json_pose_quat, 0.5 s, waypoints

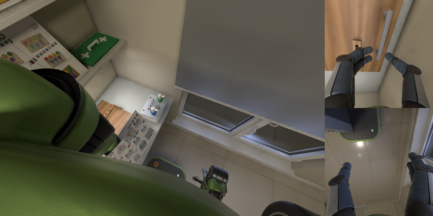R 152 -219 119, 11 0 -99, 99 0 11, 126, tips 0 -75 146, 12 74 147, -12 74 147. L 184 759 150, 8 14 -99, -9 99 13, 28, tips 0 23 145, 12 -22 147, -12 -23 147. Base. Head 25 62. Camera 89 29 1041, 43 20 -88, 42 -91 0
{"right": {"position": [0.152, -0.219, 0.119], "rotation": [0.039, 0.705, 0.708, 0.038], "gripper": 0.126, "thumb": [0.000, -0.075, 0.146], "index": [0.012, 0.074, 0.147], "middle": [-0.012, 0.074, 0.147]}, "left": {"position": [0.184, 0.759, 0.150], "rotation": [0.041, -0.043, 0.996, 0.069], "gripper": 0.028, "thumb": [0.000, 0.023, 0.145], "index": [0.012, -0.022, 0.147], "middle": [-0.012, -0.023, 0.147]}, "base": [0.000, 0.000, 0.000], "head": [0.436, 1.082]}

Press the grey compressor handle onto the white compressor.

{"right": {"rotation": [0.038, 0.705, 0.708, 0.038]}, "left": {"position": [0.166, 0.776, 0.124], "rotation": [0.003, 0.007, 0.993, 0.121], "middle": [-0.012, -0.022, 0.147]}, "head": [0.437, 1.082]}
